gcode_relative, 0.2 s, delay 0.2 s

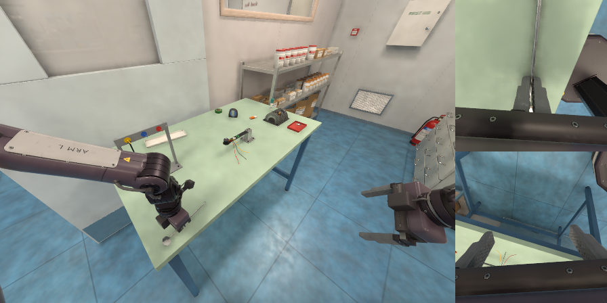R 375 -351 988, 40 29 -87, -87 42 -26, 110. L 376 192 832, 0 0 -100, -56 -83 0, 4. Base. Camera 139 5 1369, 78 5 -62, 7 -100 0

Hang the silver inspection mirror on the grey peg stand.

T1 G91 G1 X2.6 Y5.8 Z0.2 A-0.3 B-0.6 C1.0 S70.0
T2 G91 G1 X-0.3 Y0.0 Z3.8 A0.0 B0.0 C0.0 S0.4
